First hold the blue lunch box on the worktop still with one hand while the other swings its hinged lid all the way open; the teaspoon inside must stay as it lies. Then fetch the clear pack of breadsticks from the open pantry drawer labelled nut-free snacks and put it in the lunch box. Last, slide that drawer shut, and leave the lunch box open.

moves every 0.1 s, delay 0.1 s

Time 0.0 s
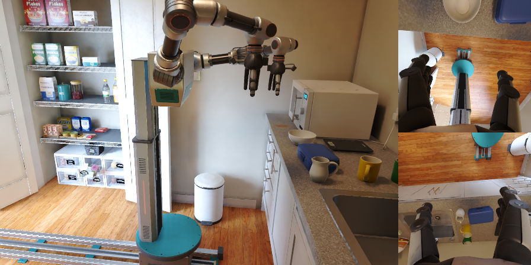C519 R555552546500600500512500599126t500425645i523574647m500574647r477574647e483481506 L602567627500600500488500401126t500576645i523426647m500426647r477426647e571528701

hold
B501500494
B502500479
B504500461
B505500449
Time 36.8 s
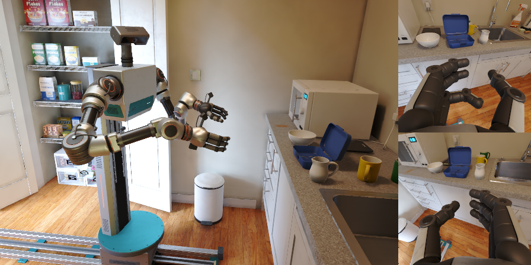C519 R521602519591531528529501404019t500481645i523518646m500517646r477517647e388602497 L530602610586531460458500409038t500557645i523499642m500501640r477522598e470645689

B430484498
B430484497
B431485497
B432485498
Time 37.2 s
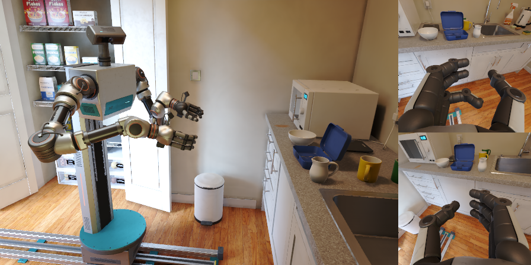C519 R488602522591531527528501404019t500481645i523518646m500517646r477517647e355602501 L498602613586531459457500410038t500557645i523499642m500501640r477522598e438645693

B433484498
B435484498
B438486498
B441487498
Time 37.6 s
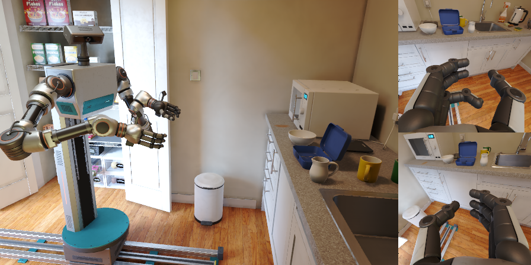C519 R457601525591531526527501404019t500481645i523518646m500517646r477517647e324602504 L467602616586531459457500410038t500557645i523499642m500501640r477522598e408645696

B445486498
B449487499
B453489499
B458490499
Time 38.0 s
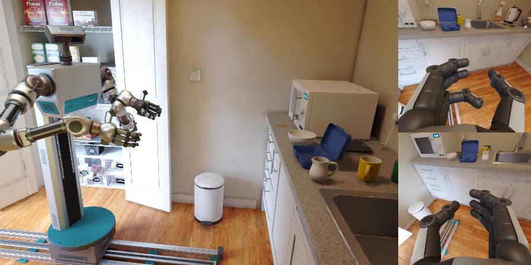C519 R432602527591531526527501404019t500481645i523518646m500517646r477517647e298602507 L443602618586531458456500410038t500557645i523499642m500501640r477522598e383645699

B463491498
B468492499
B474494499
B480495499
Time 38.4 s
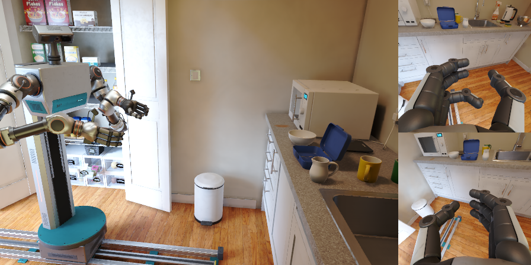C519 R415601529592531526527501404019t500481645i523518646m500517646r477517647e280602510 L426602620585531458456500410038t500557645i523499642m500501640r477522598e366645700

B486496499
B492498500
B496499501
B494499505
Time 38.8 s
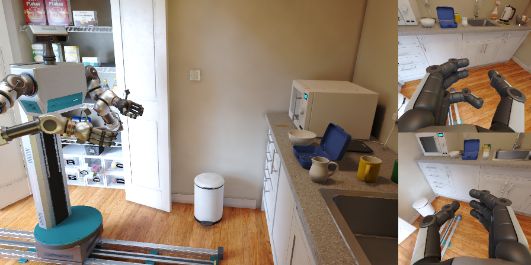C519 R409601529592531525526501404019t500481645i523518646m500517646r477517647e273602510 L421602620585531458456500410038t500557645i523499642m500501640r477522598e359645701

B487497511
B477494518
B468493525
B460492531
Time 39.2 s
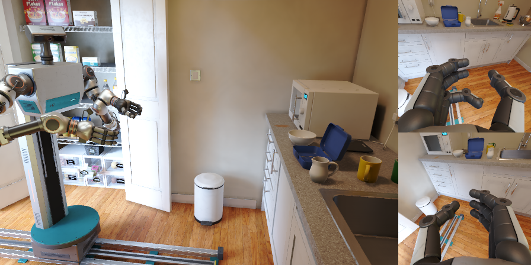C519 R409602535590531529531501405019t500481645i523518646m500517646r477518647e272602511 L416603627587531461460500409038t500557645i523499642m500501640r477522598e352645704

B454491536
B448491540
B442492543
B437493547
